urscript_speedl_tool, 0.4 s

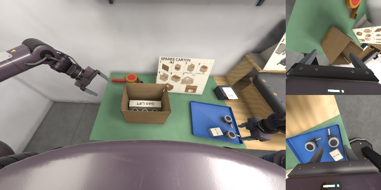R 604 613 120, -1 100 0, -36 0 -93, 68. L -240 447 339, 58 82 -2, 72 -50 48, 110. Base. Head 0 57. Camera 1491, 0 84 54, 100 0 0

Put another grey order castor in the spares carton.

speedl(in_tool([-0.005, 0.003, 0.033, 0.00, 0.02, -0.02]), a=5) # right
rq_move(97) # right
speedl(in_tool([0.000, 0.000, 0.000, 0.00, 0.00, 0.00]), a=5) # left
rq_move(0) # left
set_base([0.000, 0.000, 0.000])
set_head([0.00, 0.00])
